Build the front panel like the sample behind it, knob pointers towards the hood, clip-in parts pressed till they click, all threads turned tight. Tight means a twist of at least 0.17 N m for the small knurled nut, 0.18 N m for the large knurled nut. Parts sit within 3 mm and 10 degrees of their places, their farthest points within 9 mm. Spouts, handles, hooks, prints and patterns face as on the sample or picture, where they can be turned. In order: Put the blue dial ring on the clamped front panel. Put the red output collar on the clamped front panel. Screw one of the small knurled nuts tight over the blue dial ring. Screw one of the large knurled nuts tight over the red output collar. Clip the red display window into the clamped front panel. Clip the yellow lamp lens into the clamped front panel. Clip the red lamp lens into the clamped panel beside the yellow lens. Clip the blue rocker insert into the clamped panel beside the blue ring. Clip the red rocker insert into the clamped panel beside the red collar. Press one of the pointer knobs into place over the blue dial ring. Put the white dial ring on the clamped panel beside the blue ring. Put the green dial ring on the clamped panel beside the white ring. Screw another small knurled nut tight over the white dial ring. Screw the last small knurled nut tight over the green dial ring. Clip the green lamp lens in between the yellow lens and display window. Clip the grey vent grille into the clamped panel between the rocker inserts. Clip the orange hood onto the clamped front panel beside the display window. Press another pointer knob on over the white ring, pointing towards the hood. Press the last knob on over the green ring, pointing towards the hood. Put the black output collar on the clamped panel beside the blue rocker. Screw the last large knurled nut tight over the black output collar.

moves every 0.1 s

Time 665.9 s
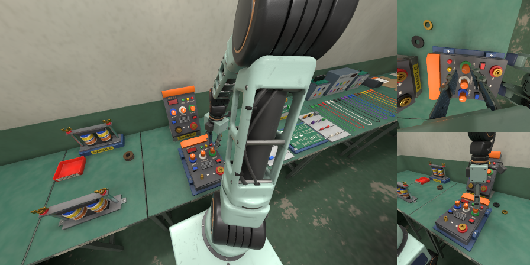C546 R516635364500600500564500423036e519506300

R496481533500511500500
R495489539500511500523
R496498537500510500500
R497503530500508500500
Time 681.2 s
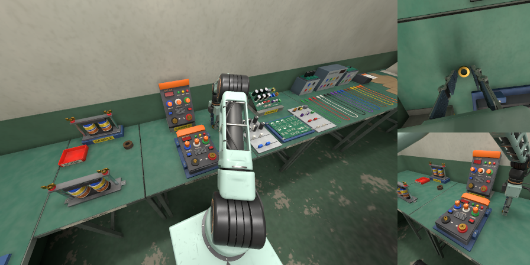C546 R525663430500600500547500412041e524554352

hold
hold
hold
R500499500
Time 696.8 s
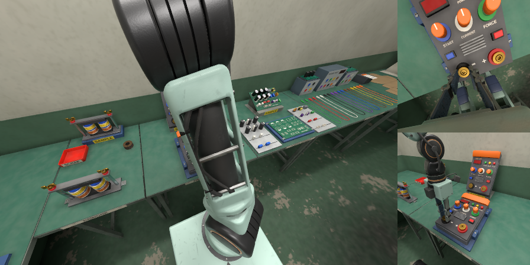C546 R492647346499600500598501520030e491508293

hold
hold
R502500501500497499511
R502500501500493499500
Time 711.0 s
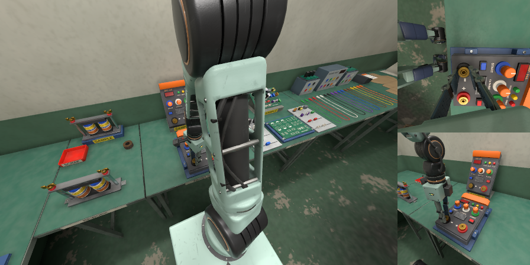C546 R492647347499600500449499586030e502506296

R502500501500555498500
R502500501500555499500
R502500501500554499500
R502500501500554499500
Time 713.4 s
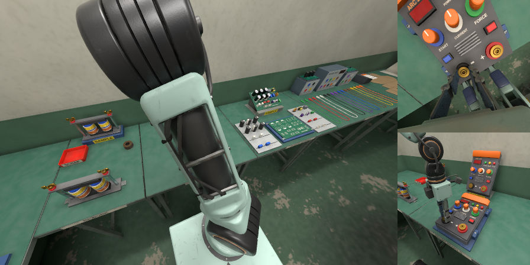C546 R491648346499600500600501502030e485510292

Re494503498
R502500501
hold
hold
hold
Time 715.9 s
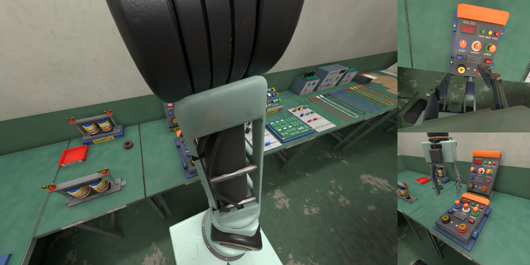C546 R489619356500600500572500569080e496504281

hold
hold
hold
hold
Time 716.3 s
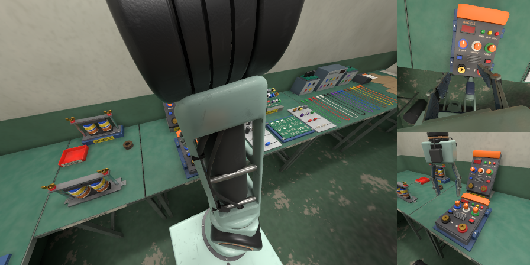C546 R489619356500600500572500569080e496504281

done
